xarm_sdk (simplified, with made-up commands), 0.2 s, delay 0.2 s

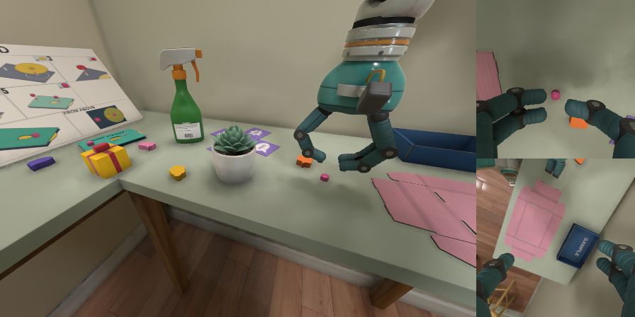R 364 -376 305, 0 0 -100, 100 3 0, 100, tips 0 -59 146, 12 58 146, -12 58 147. L 389 -183 39, 0 0 -100, 52 85 0, 18, tips 0 18 129, 12 -17 131, -12 -17 131. Base. Head -6 31. Camera 184 -9 185, 85 -8 -52, -10 -100 0
right.set_servo_cartesian([363.7, -376.2, 304.9, 180.0, 0.0, 91.6])
right.set_gripper_position(676)
right.move_thumb(0.0, -59.3, 145.7)
right.move_index(11.5, 58.2, 146.4)
right.move_middle(-11.5, 57.9, 146.7)
left.set_servo_cartesian([388.5, -183.5, 39.2, -179.9, -0.1, 148.5])
left.set_gripper_position(124)
left.move_thumb(0.0, 18.4, 129.5)
left.move_index(11.5, -17.4, 130.7)
left.move_middle(-11.5, -16.7, 130.6)
base.move(0.0, 0.0, 0.0)
head.move(-5.6, 31.5)

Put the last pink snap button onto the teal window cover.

right.set_gripper_position(678)
right.move_thumb(0.0, -59.2, 145.7)
right.move_index(11.5, 58.6, 146.3)
right.move_middle(-11.5, 58.2, 146.6)
left.set_servo_cartesian([389.0, -183.7, 34.0, -180.1, 0.3, 148.1])
left.set_gripper_position(125)
left.move_thumb(0.0, 18.6, 129.5)
left.move_index(11.5, -17.1, 130.6)
left.move_middle(-11.5, -16.8, 130.5)
